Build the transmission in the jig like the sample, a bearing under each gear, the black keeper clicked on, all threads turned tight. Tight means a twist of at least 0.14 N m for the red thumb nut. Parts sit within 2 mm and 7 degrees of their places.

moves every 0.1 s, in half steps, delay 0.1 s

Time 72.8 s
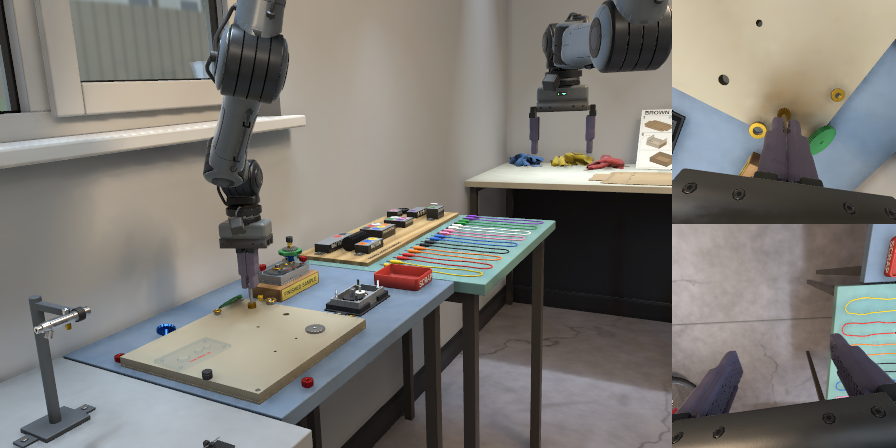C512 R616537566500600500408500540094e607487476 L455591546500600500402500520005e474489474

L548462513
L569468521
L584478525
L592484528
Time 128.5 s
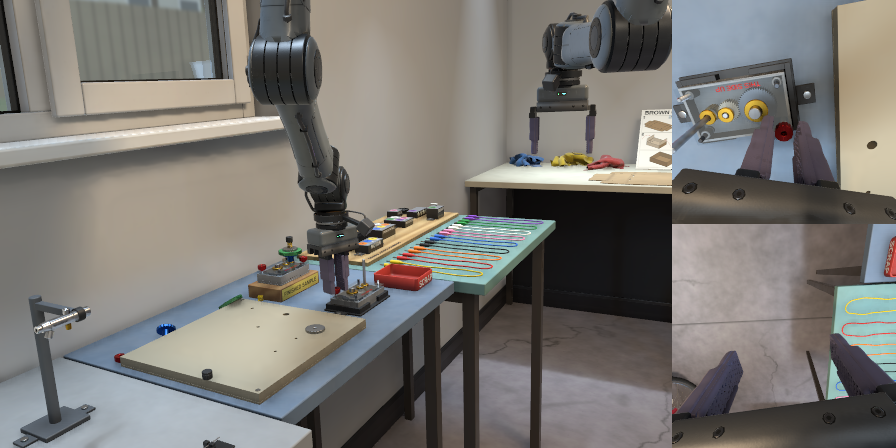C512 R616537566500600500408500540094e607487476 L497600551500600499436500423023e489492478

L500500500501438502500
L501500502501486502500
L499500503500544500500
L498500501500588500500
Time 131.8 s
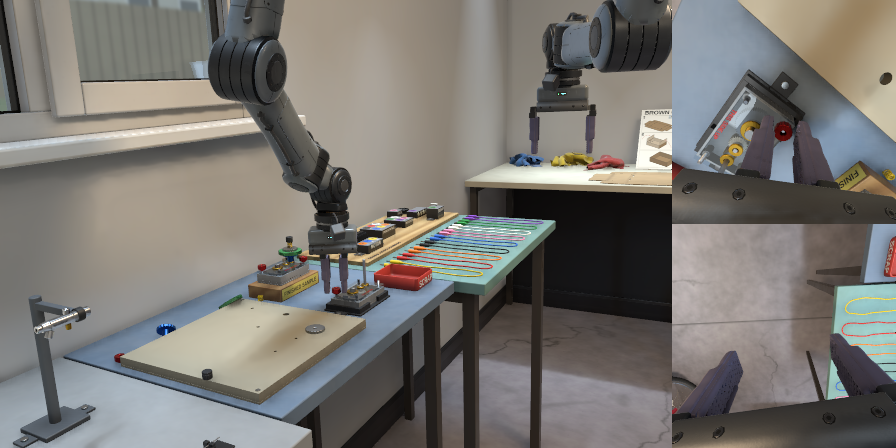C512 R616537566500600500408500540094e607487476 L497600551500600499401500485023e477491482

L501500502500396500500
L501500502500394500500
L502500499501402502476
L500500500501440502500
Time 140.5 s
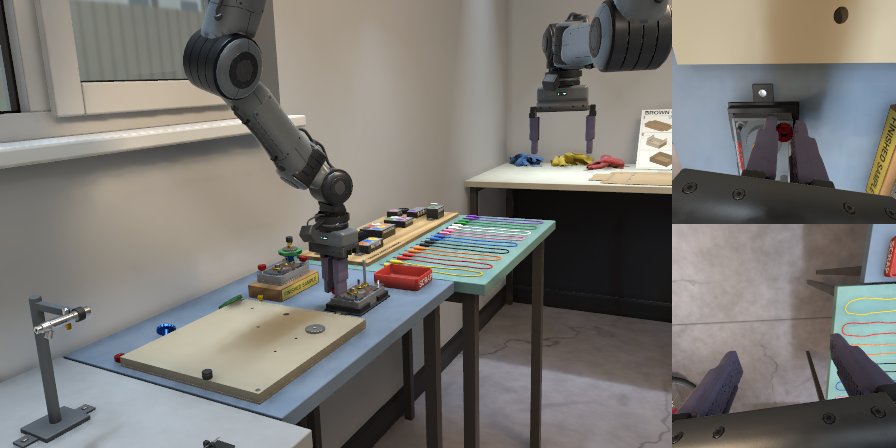C512 R616537566500600500408500540094e607486476 L497600551499600500442499582017e457486499

L501500502500606500500
L501498502500598500510
L501498502500562500506
L500498500500516500500
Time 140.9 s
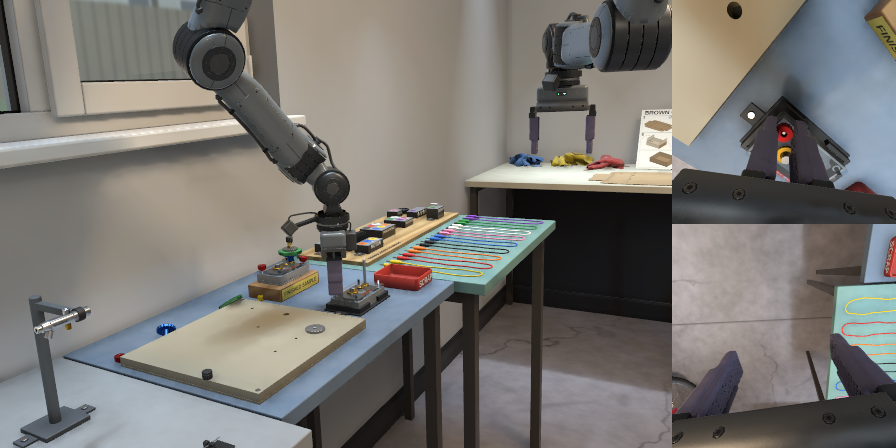C512 R616537566500600500408500540094e607486476 L497600551499600500514500599017e452482510

L502500499500460500500
L502502499500414500500
L501502497500394500500
L499500498500392500500
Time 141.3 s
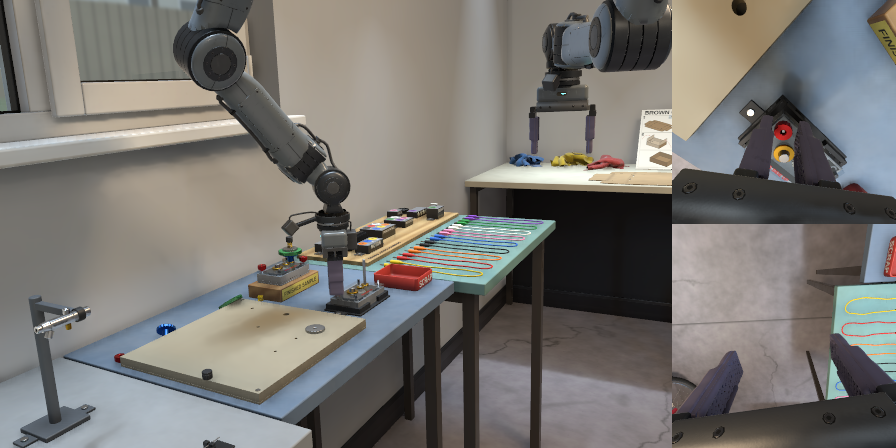C512 R616537566500600500408500540094e607486476 L498600551500600500474500597023e455485502

L498500501500392500500
L500500500500394500500
L500500500501394502500
L500500500501394502500
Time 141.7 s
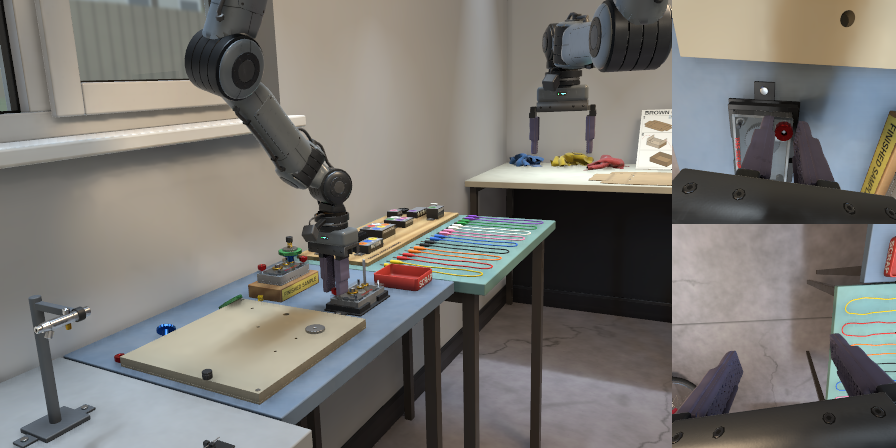C512 R616537566500600500408500540094e607486476 L497600551500600499411500546023e465489490

L500500500500394500500
L500500500500394500500
L502500499501394502500
L503500501501394502500
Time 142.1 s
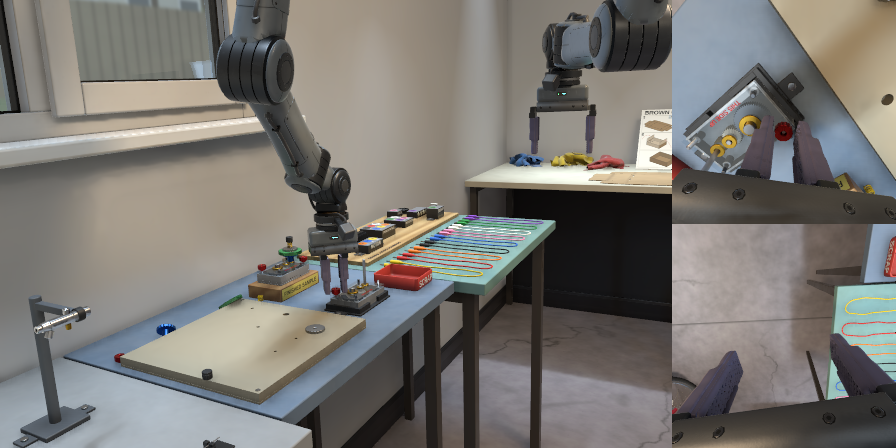C512 R616537566500600500408500540094e607486476 L497600551500600499406500465023e480491481

L501500502501396502500
L501500502501402502476
L500500500501438502500
L501500502500486500500
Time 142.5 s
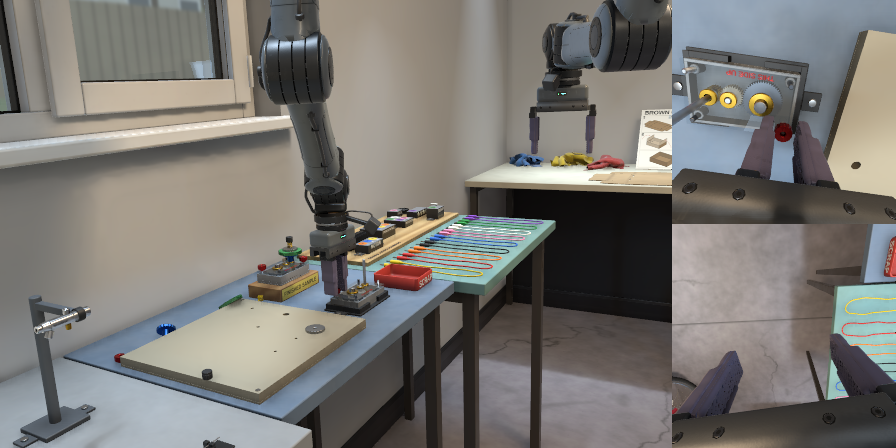C512 R616537566500600500408500540094e607486476 L498600550500600499456499410023e493491478

L498500501500542500500
L498500501500588500500
L498500501502606499500
L499500503500608500500
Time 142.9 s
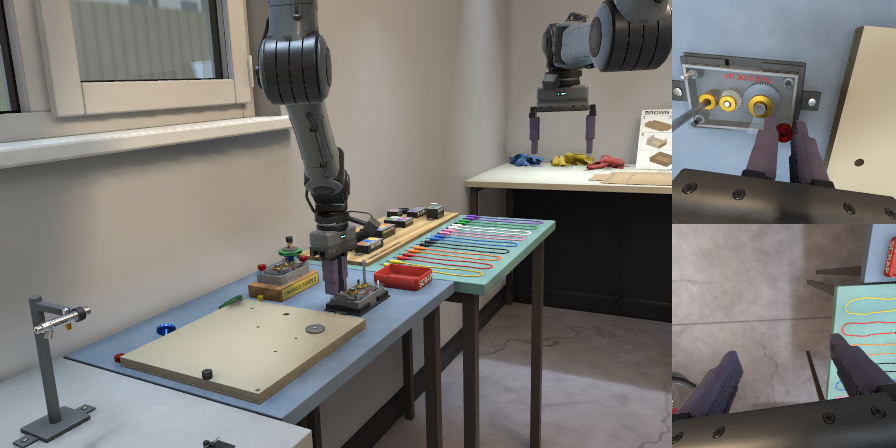C512 R616537566500600500408500540094e607486476 L497600550500600499424499435017e483491479

L501500502500608500500
L501500502500608500500
L501500502500610500500
L501500502500608500500
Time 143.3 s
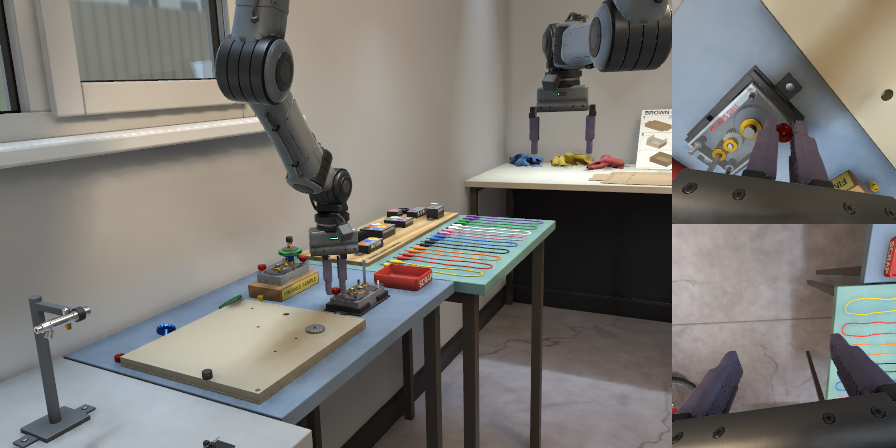C512 R616537566500600500408500540094e607486476 L497600550499600500401499511017e468490487

L502500504499608498500
L504500503499608498500
L504500503500608500500
L503500501502608499500
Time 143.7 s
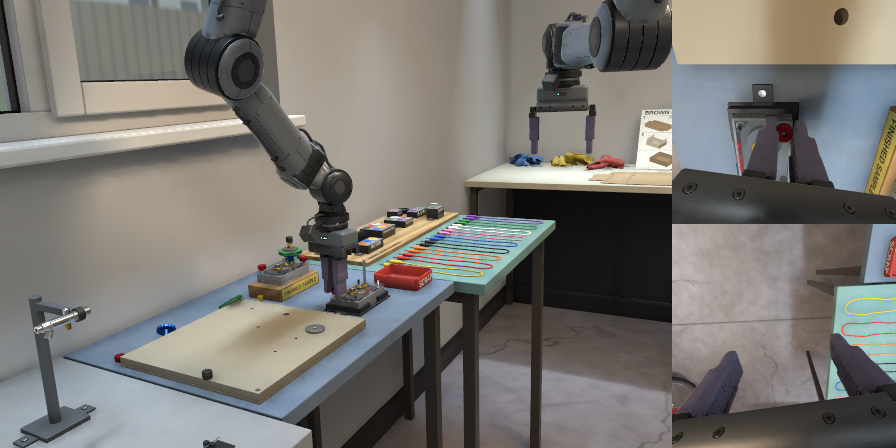C512 R616537566500600500408500540094e607486476 L497600550499600500441500581017e457486499

L503500501502608499500
L503500501500600500500
L501498502500560500500
L500498500500520500500
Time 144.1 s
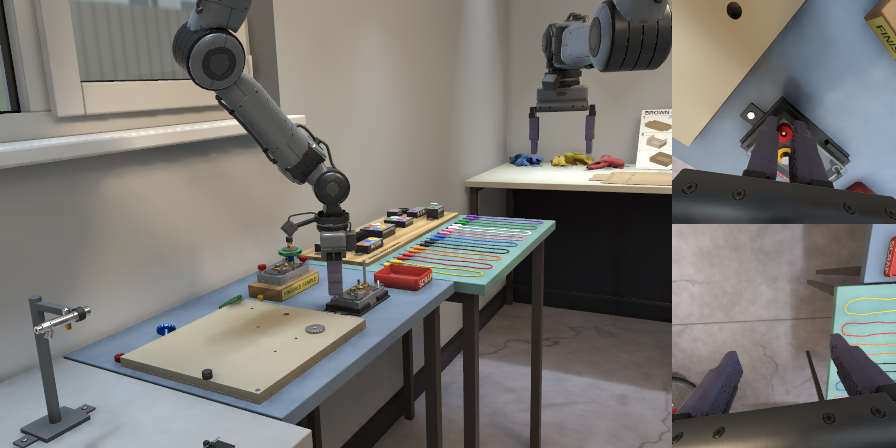C512 R616537566500600500408500540094e607486476 L497600551499600501513499599017e452482509

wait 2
L501500502
hold
L501498502500500500510
L501498502500502500507
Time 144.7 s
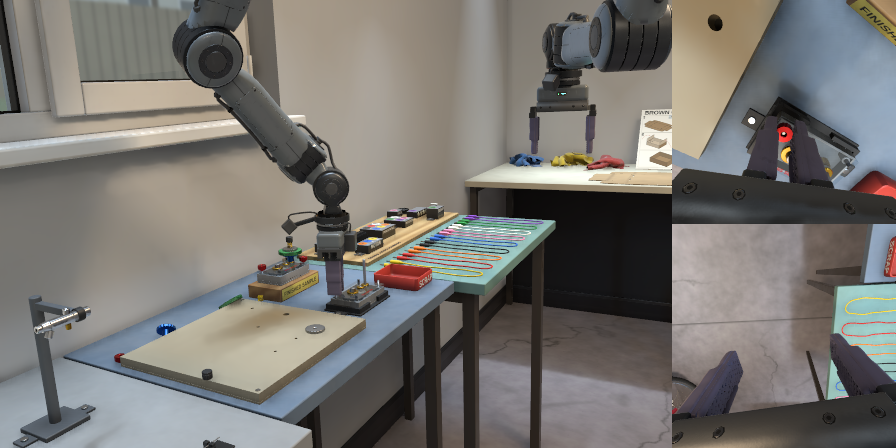C512 R616537566500600500408500540094e607486476 L497600551499600501517499599017e452482510

L501500502500478500500
L500500500500434500500
L500500496500402500500
L500500496500394500500
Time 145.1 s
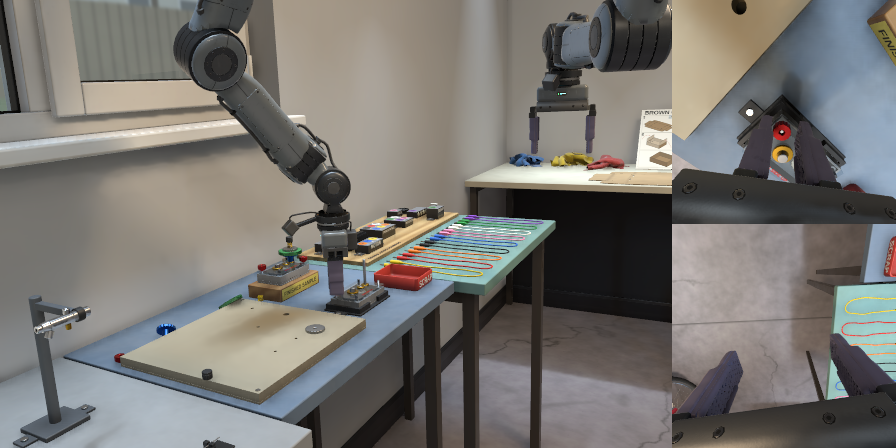C512 R616537566500600500408500540094e607486476 L497600551499600500474500596024e455484503

L500500500500394500500
L498502501500394500500
L500502500500394500500
L500500500500394500500
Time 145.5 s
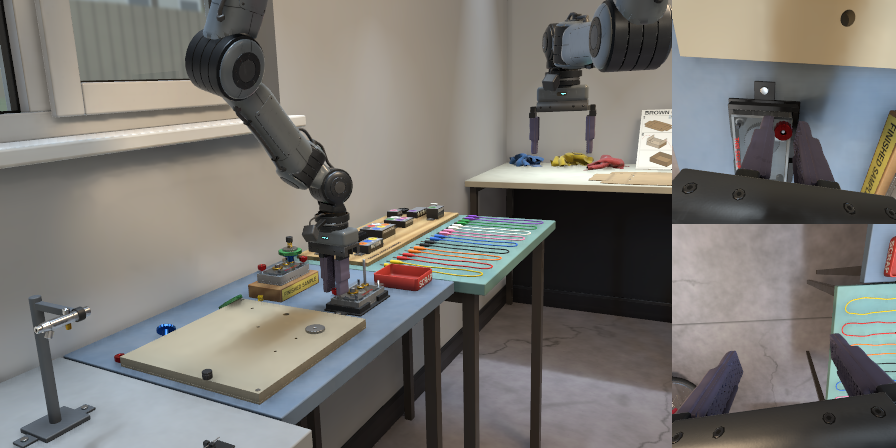C512 R616537566500600500408500540094e607486476 L497600551500600499411500546024e464488491

L500500500501394502500
L500500500501394502500
L502500499501394502500
L500500500500394500500
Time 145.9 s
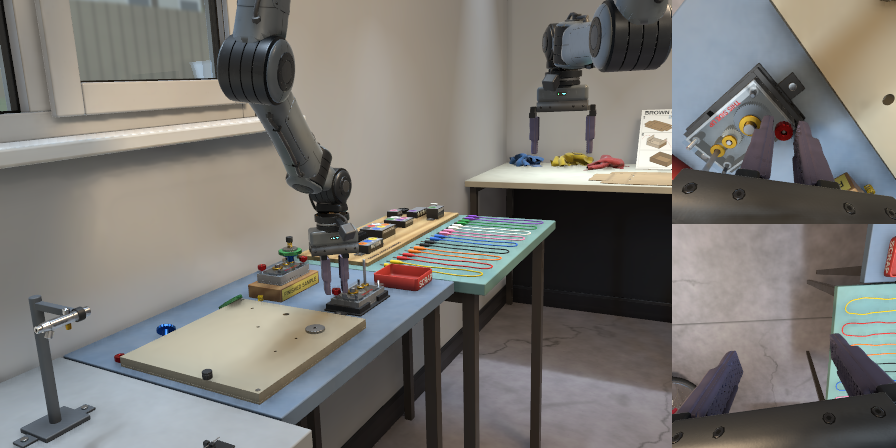C512 R616537566500600500408500540094e607486476 L497600550500600499406499465024e478491481

L501500502500396500500
L500500500501396502500
L502500499501418502476
L501500502501460502500
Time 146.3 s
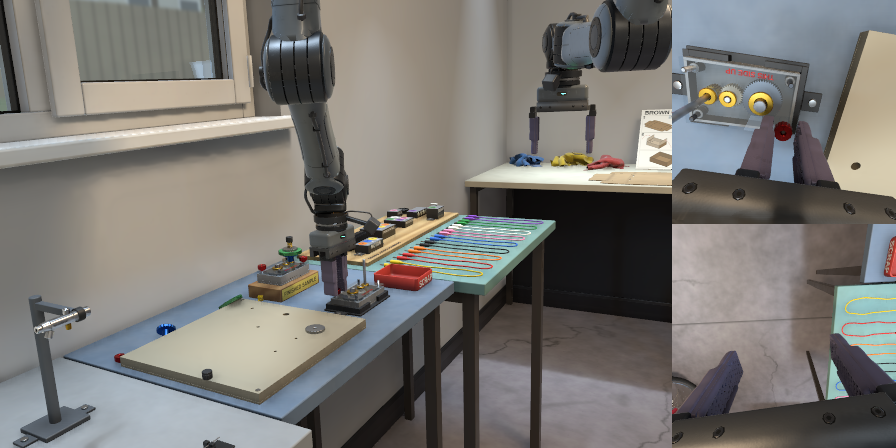C512 R616537566500600500408500540094e607486476 L498600550501600499455499410024e493491478

L499500503501514502500
L498500501500568500500e447502505
L498500501500600500500
L498500501500608500500
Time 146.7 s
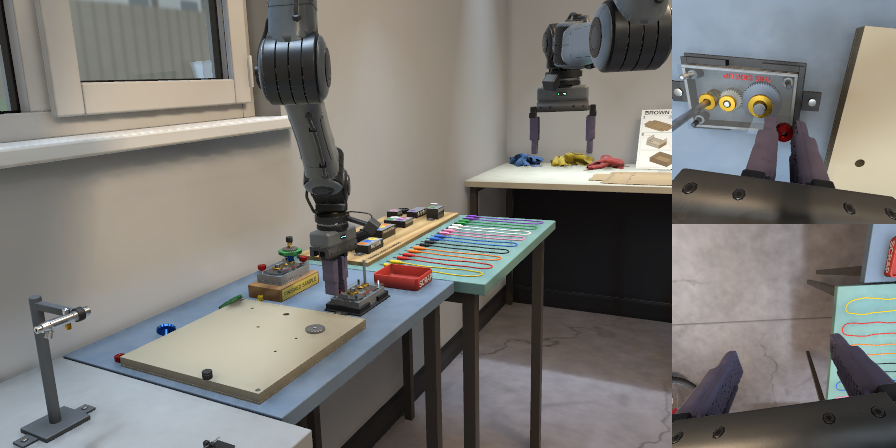C512 R616537566500600500408500540094e607487476 L497600551500600499424499435018e484492479

L500500500500608500500
L501500502500608500500
L501500502500608500500
L501500502500608500500
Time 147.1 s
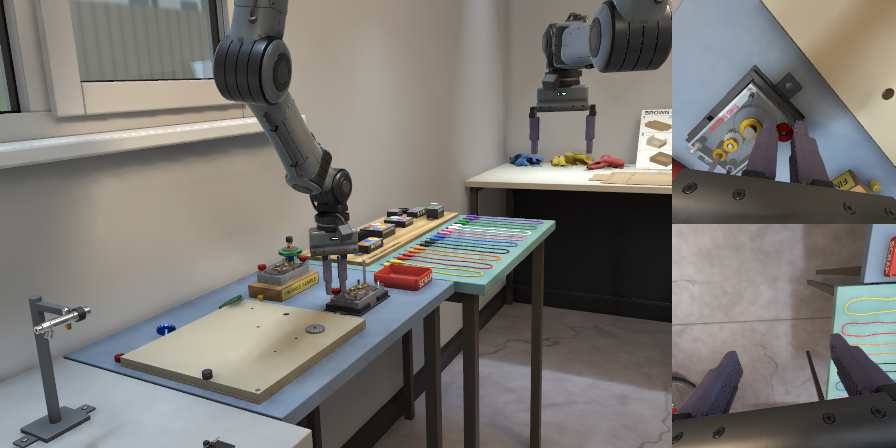C512 R616537566500600500408500540094e607487476 L497600550499600500401499512018e469490486

L501500502500606500500
L501500502500606500500
L501500502500606500500
L503500501500606500500
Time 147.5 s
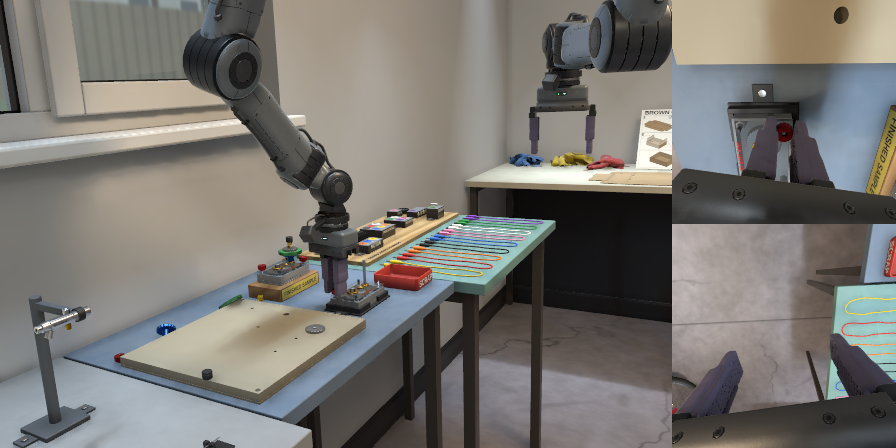C512 R616537566500600500408500540094e607487476 L497600551499600500442499581018e458486497

L503498501500606500500
L503498501500606500500
L501500502500582500510
L501500502499540498506
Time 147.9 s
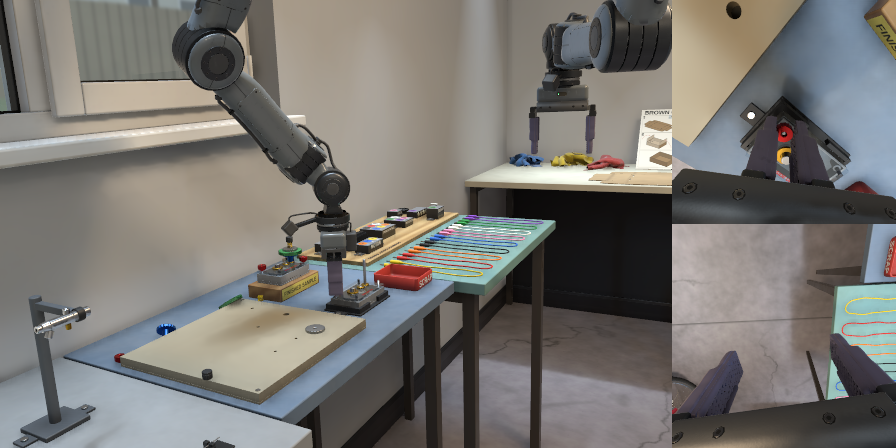C512 R616537566500600500408500540094e607487476 L497600551499600501513499599018e452482509

L502500499499492498500
L502498499500446500500
L502498499500418500500
L499502498500410500500
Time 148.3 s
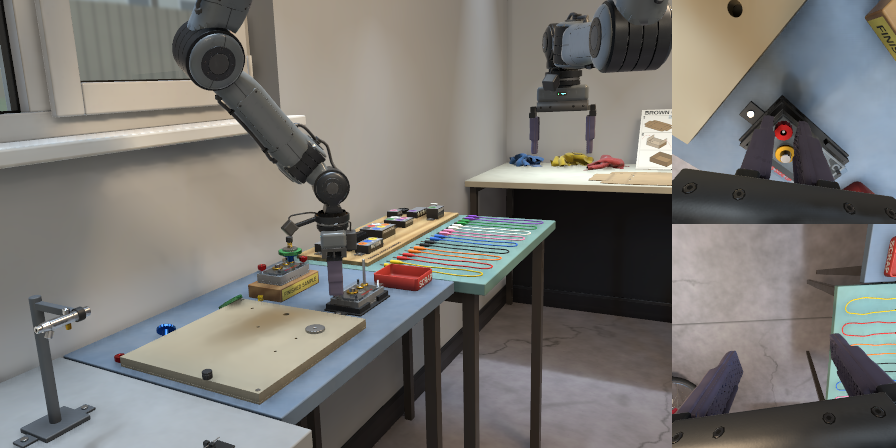C512 R616537566500600500408500540094e607487476 L497600551500600500481500598024e454484505

L500502500500410500500
L500500500500410500500
L500500500500410500500
L500500500501410502500
